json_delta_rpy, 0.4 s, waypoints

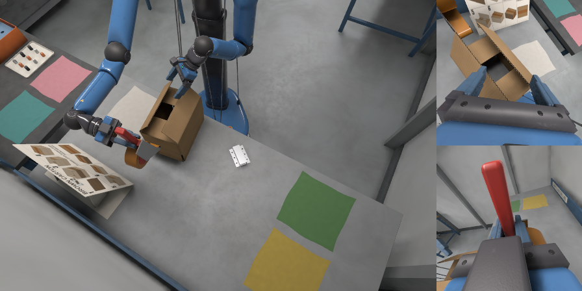R 707 -37 392, 8 98 -18, 98 -10 -16, 26. L 398 -10 311, 41 -55 -73, -80 -59 0, 94. Base. Camera 1037 394 1239, -41 -15 -90, -25 97 -5

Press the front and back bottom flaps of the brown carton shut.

{"right": {"position": {"x": -1.6, "y": -3.5, "z": -48.0}, "rotation": {"roll": 0.4, "pitch": 3.7, "yaw": -0.4}, "grip": 0.00}, "left": {"position": {"x": -5.0, "y": -4.9, "z": -13.1}, "rotation": {"roll": -1.4, "pitch": -0.6, "yaw": 5.1}}, "base": {"forward": -0.2, "left": -0.2, "turn_left": 0.0}}
